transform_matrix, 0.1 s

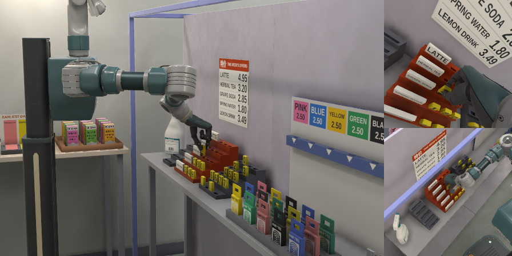R 506 73 114, 12 2 -99, 98 17 12, 0, tips 15 38 124, 16 58 125, 6 45 62, -10 42 56, -22 41 51. Base. Camera 219 -1996 519, 12 98 -16, 99 -12 0
matrix: -0.166 0.979 0.121 0.506 0.986 0.165 0.019 0.073 -0.001 0.122 -0.992 0.114; gripper: 0.000; thumb: 0.015 0.038 0.124; index: 0.016 0.058 0.125; middle: 0.006 0.045 0.062; ring: -0.010 0.042 0.056; little: -0.022 0.041 0.051
base: 0.000 0.000 0.000

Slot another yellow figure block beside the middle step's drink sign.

matrix: -0.175 0.975 0.138 0.508 0.985 0.173 0.028 0.073 0.003 0.141 -0.990 0.111; thumb: 0.016 0.047 0.121; index: 0.017 0.050 0.122; middle: 0.006 0.045 0.063; ring: -0.011 0.042 0.056; little: -0.021 0.041 0.051
